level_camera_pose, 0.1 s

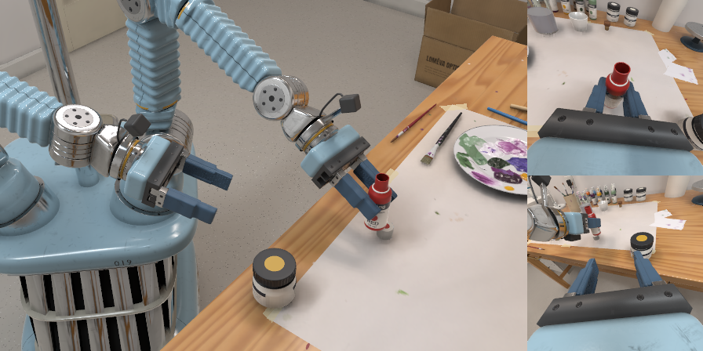R -73 583 631, 92 31 -25, -26 0 -97, 64. L 172 604 640, 65 44 -62, -69 0 -72, 32. Camera 683, 0 65 76, 100 0 0
R482646408592531475474500403064 L543651410565544438431500428032

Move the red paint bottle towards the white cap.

L532653407561544434426500432000
